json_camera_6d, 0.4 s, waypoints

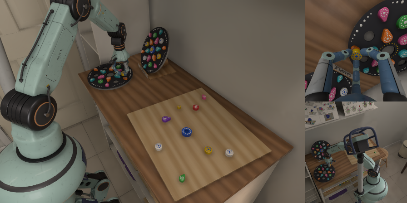R -168 -169 1207, 5 76 65, -60 -50 63, 23, tips 0 -19 145, 18 10 145, -17 10 145. Base. Camera 721, -5 -75 -66
{"arm": {"position": [-0.168, -0.169, 1.207], "rotation": [-0.802, 0.420, -0.425, -0.595, -0.501, 0.628], "gripper": 0.023, "thumb": [0.000, -0.019, 0.145], "index": [0.018, 0.010, 0.145], "middle": [-0.017, 0.010, 0.145]}, "base": [0.000, 0.000, 0.000]}

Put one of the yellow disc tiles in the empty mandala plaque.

{"arm": {"position": [-0.277, -0.233, 1.287], "rotation": [-0.802, 0.420, -0.425, -0.596, -0.505, 0.624], "gripper": 0.009, "thumb": [0.000, 0.003, 0.133], "index": [-0.010, -0.005, 0.126], "middle": [0.011, -0.007, 0.125]}, "base": [0.000, 0.000, 0.000]}
